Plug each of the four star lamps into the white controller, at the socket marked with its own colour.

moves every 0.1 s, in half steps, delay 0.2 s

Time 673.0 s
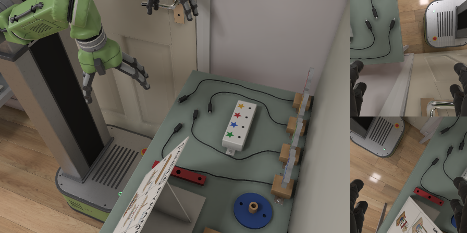C548 R455633395510599514598488515126t518426647i518574647m482574647r482426647e386598420 L489633478503599486414510550126t518574647i518426647m482426647r482574647e421601512

hold
B503497502
B511489507
R500500497 B523478514
B533469520
L506502483 B540462525
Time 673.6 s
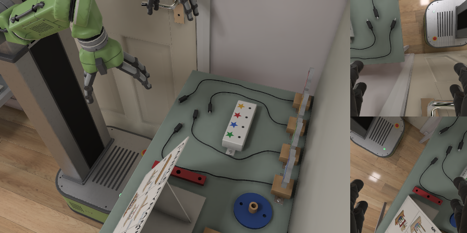C548 R457633393510599513598488516126t518426647i518574647m482574647r482426647e387598418 L490633477504599486414510549126t518574647i518426647m482426647r482574647e421601510

B543459527
B543459527
B539463524
B532470520
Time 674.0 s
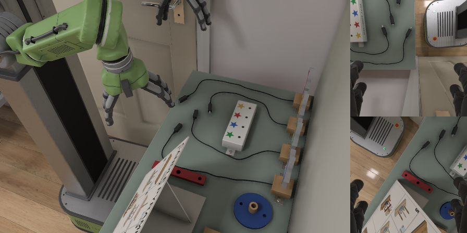C548 R473634375508599515597488523126t518426647i518574647m482574647r482426647e400598398 L499633461504599487410510543126t518574647i518426647m482426647r482574647e428601492

B521479513
B510490506
hold
hold
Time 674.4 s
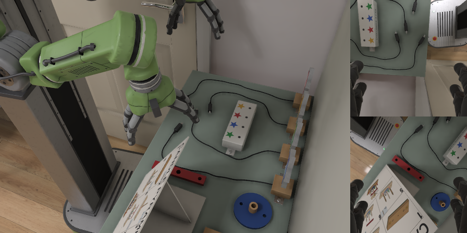C548 R485634363507599515595489528126t518426647i518574647m482574647r482426647e411598381 L506633451505599487408509538126t518574647i518426647m482426647r482574647e433601476

hold
hold
hold
R503502494
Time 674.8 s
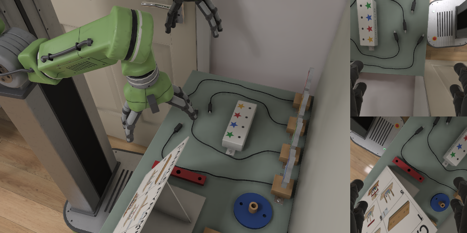C548 R483633365508599515595488528126t518426647i518574647m482574647r482426647e411598381 L505633453505599487408510538126t518574647i518426647m482426647r482574647e433601476

hold
L499498501
hold
hold
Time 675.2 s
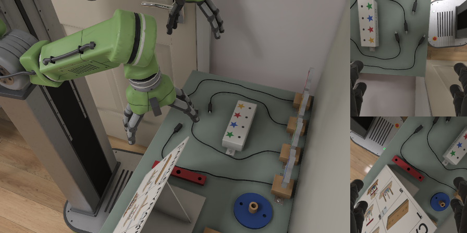C548 R484634364507599515595488528126t518426647i518574647m482574647r482426647e411598381 L506633451505599487408509538126t518574647i518426647m482426647r482574647e434601476

L490504498501512499500t500495500i500505500m500505500r500495500
L485510493503528497500t500490500i500510500m500510500r500490500
L479516490506544497500t500488500i500512500m500512500r500488500
L476520490506554497500t500490500i500511500m500511500r500489500
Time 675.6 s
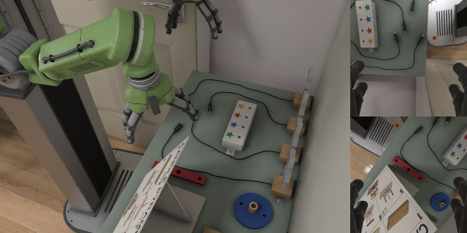C548 R484633365508599515595488528126t518426647i518574647m482574647r482426647e411598380 L505634451505599487411510544125t518571647i518429647m482429647r482571647e433601476

L476524492506558497500t500493500i500511500m500511500r500489500e484506510
L477526494504558496500t500495500i500511500m500511500r500489500
L480530491504560496500t500495500i500511500m500511500r500489500
L482530490504560496500t500494500i500511500m500511500r500489500
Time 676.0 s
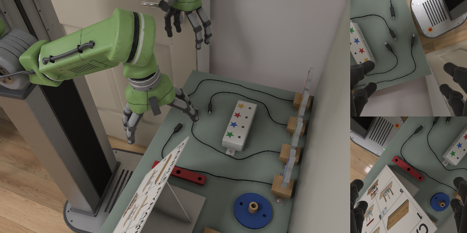C548 R484633364508599515595488528126t518426647i518574647m482574647r482426647e411598381 L500638450503599490434509575098t518558647i518444647m482444647r482556647e430602478

L483534488506560497500t500493500i500511500m500511500r500489500
L488536487506560497500t500492500i500511500m500511500r500489500
L492538489503560497500t500491500i500512500m500512500r500488500
L497538489503560497500t500491500i500512500m500512500r500488500
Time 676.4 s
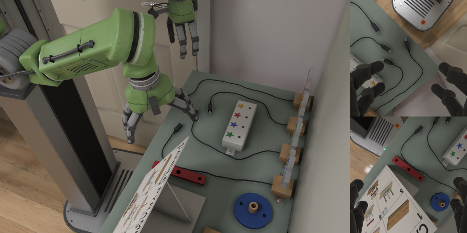C548 R484633364508599515595488528126t518426647i518574647m482574647r482426647e411598381 L497645447502600493472507596077t518550647i518457647m482457647r482543647e427603480

L500540489503558497500t500491500i500512500m500512500r500488500
L504540487503558497500t500490500i500513500m500513500r500487500
L507542487503560497500t500488500i500506500m500506500r500494500
L512542486501560499500t500488500i500506500m500506500r500494500
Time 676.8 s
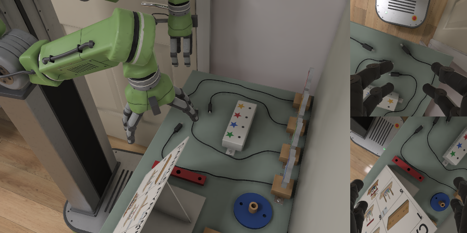C548 R484633364508599515595488528126t518426647i518574647m482574647r482426647e411598380 L496654445500600495516505599051t518539647i518471647m482471647r482529647e428605481

L517542486500560497500t500487500
L521542488500560497500t500494498i500512497m500512497r500488497
L524542488503560497500t500498500i500501500m500501500r500499500
L527540488503558497500t500498500
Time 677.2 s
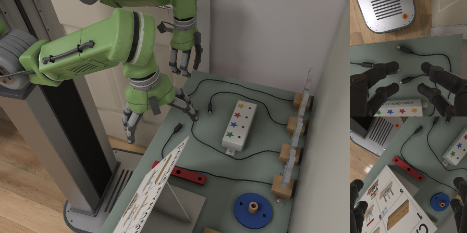C548 R484633364508599515595488528126t518426647i518574647m482574647r482426647e411598381 L499663442500600496557503582028t518523647i518479647m482479647r482521647e431607480

L528540489500558497500i500496501m500496501r500504501
L531540489499560499500
L533538488500560497500
L534536489500560497500
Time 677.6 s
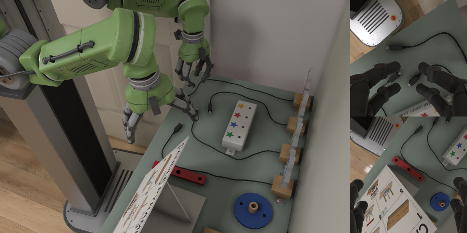C548 R484633364508599515595488528126t518426647i518574647m482574647r482426647e411598381 L505672440500600497586502551025t518521647i518480647m482480647r482520647e437609477

L534534489500560497500
L533532491500558497500
L528532492500546497500
L524532493500530497500
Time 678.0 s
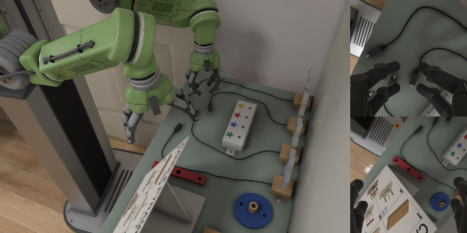C548 R484633364508599515595488528126t518426647i518574647m482574647r482426647e411598381 L513680437499600498600501510025t518520647i518480647m482480647r482520647e444611474

L513524496500516500500
L504512499
L500504500
Le494512503
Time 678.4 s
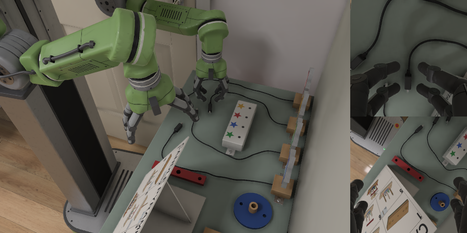C548 R484633364508599515595488528126t518426647i518574647m482574647r482426647e411598381 L517685436499600498599501489025t518520647i518480647m482480647r482520647e449613471

hold
hold
hold
L497502500
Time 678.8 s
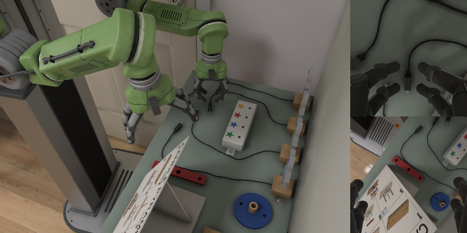C548 R484633364508599515595488528126t518426647i518574647m482574647r482426647e411598380 L517686436499600498599500490025t518520647i518480647m482480647r482520647e449614471

L496506499500500497500
L497510497
L499510499
L499510499
L497510500500502500500
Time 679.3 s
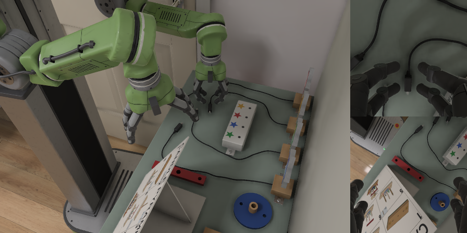C548 R484633364508599515595488528126t518426647i518574647m482574647r482426647e411598380 L517687435500600498599499490025t518520647i518480647m482480647r482520647e449614471

L497510500
L497510500
L499510501
L499510501
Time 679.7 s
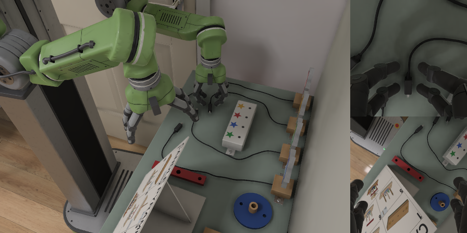C548 R484633364508599515595488528126t518426647i518574647m482574647r482426647e411598380 L517690435500600498599499489025t518520647i518480647m482480647r482520647e449615471

L500508500
L500508500
L499510501
L497510500
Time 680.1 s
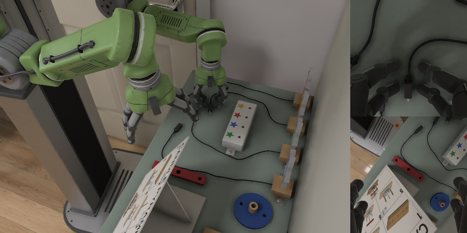C548 R484633364508599515595488528126t518426647i518574647m482574647r482426647e411598380 L517692435500600498599499489025t518520647i518480647m482480647r482520647e449616471

L499498501
L499498501
hold
hold
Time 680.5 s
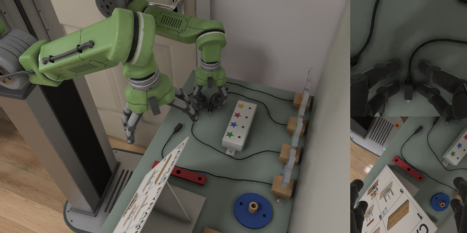C548 R484633364508599515595488528126t518426647i518574647m482574647r482426647e411598381 L517692435500600498599500489025t518520647i518480646m482480647r482520647e449616471

hold
hold
L497500500
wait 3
Lt500495500i500505500m500505500r500495500
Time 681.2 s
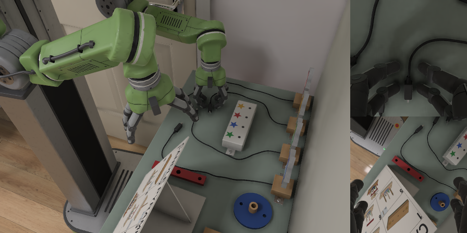C548 R484633364508599515595488528126t518426647i518574647m482574647r482426647e411598380 L517692435500600498599500489024t518520647i518480646m482480647r482520647e449616471

hold
Lt500495500m500505500r500495500
Lt500495500i500505500m500505500r500495500
Lt500495500i500505500m500505500r500495500
Lt500495500i500505500m500505500r500495500
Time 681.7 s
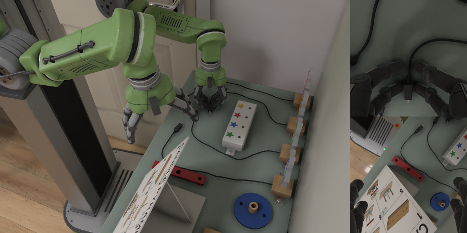C548 R484633364508599515595488528126t518426647i518574647m482574647r482426647e411598380 L517692435500600498599500489014t518515647i518484646m482485647r482515647e449616471

Lt500495500i500505500m500501500r500499500
Lt500495500i500505500
Lt500495500i500505500m500500499r500500499
Lt500495500i500505500
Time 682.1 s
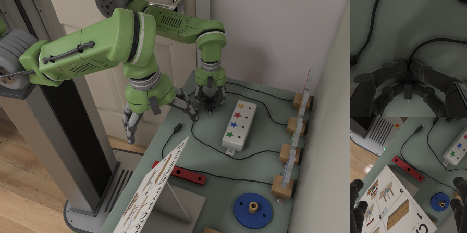C548 R484633364508599515595488528126t518426647i518574647m482574647r482426647e411598380 L517692435500600498599499489002t518508647i518490647m482487647r482513647e449616471

L500490500t500494500i500506500
L500474500501500499500t500494499i500507499
L506456497509508489500t500496499i500506499
L511444492522520476500t500486493i500519491m500515494r500485494
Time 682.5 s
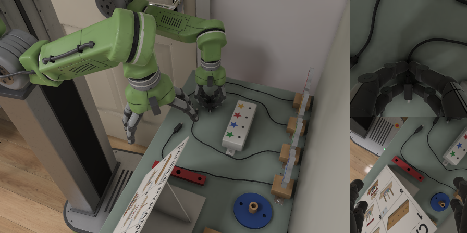C548 R484633364508599515595488528126t518426647i518574647m482574647r482426647e411598380 L517691435500600498599499489000t518506648i518491648m482486647r482514647e449616471

L516442488530528468500t500477486i500532480m500529485r500471485
L520448486532532464500t500470480i500541470m500537477r500463477
L521458485533532462500i500540471
L523464483533532462500t500473482i500537473
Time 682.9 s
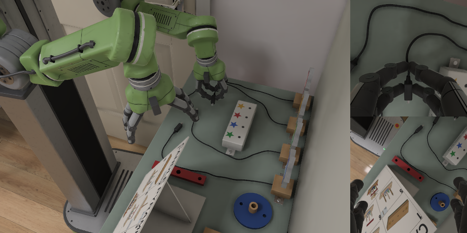C548 R484633364508599515595488528126t518426647i518574647m482574647r482426647e411598380 L520680433519597513595485473000t518504647i518494647m482488646r482511646e447613471

L526468483533532462500
L527472485532532464500
L529476484533532462500
L527480482533532462500
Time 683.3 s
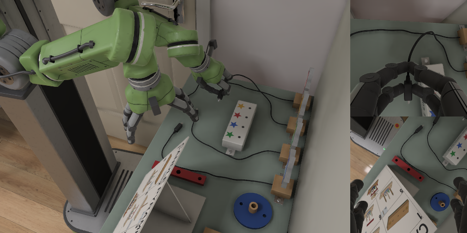C548 R484633364508599515595488528126t518426647i518574647m482574647r482426647e411598380 L527672431548583527579471447000t519503647i518494647m482488646r482511646e446613472

L527484482533532462500
L529486484533532462500
L527492485533532462500
L526498486532532464500
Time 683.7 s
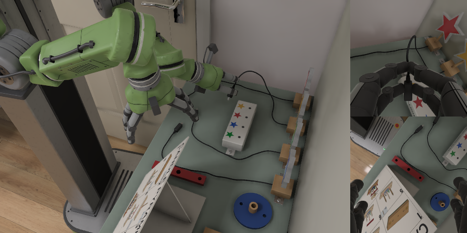C548 R484633364508599515595488528126t518426647i518574647m482574647r482426647e411598380 L534667427575559530556469423000t519503647i518494647m482488646r482511646e446615471

L523500486530532462500
L523502489532532461500
L519508490533532462500
L516512493533532462500
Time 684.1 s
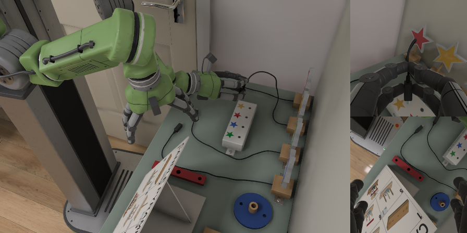C548 R484633364508599515595488528126t518426647i518574647m482574647r482426647e411598380 L540666423593530521529477407000t519503647i518494647m482488646r482511646e445618472

L511516495529530467500
L511520495523524472500
L509520497516516482500
L504514499
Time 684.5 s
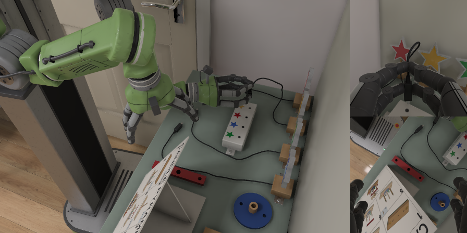C548 R484633364508599515595488528126t518426647i518574647m482574647r482426647e411598381 L543668421600503504504495400000t519503647i518494647m482488646r482511646e445623472

L500508500
hold
hold
hold
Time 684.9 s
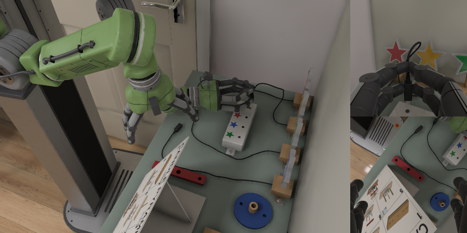C548 R484633364508599515595488528126t518426647i518574647m482574647r482426647e411598381 L545671420600497499499500400000t519503647i518494647m482488646r482511646e447625470

hold
hold
L497498503
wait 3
L500502500500500497500
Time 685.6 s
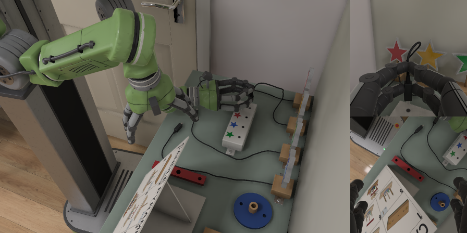C548 R484633364508599515595488528126t518426647i518574647m482574647r482426647e411598380 L544671421600497499499500400000t519503647i518494647m482488646r482511646e447625470

L501510499501500496500
L501514499503500494500
L501512499
L500510500
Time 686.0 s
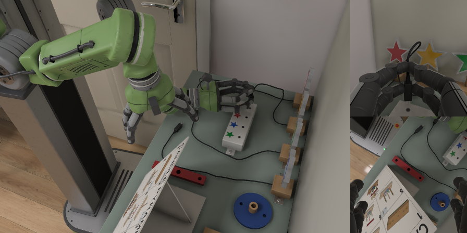C548 R484633364508599515595488528126t518426647i518574647m482574647r482426647e411598381 L545672420600495499499501400000t519503647i518494647m482488646r482511646e448625468

L499508501
L499506501
L499506501
L499506501
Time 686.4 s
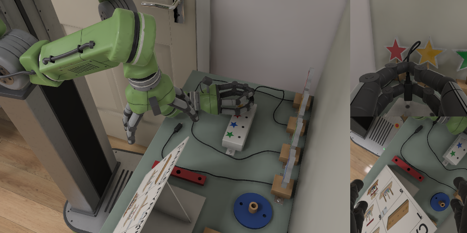C548 R484633364508599515595488528126t518426647i518574647m482574647r482426647e411598380 L545674420600494499499502400000t519503647i518494647m482488646r482511646e449626467

L499506501
L499506501
L499506501
L499508501
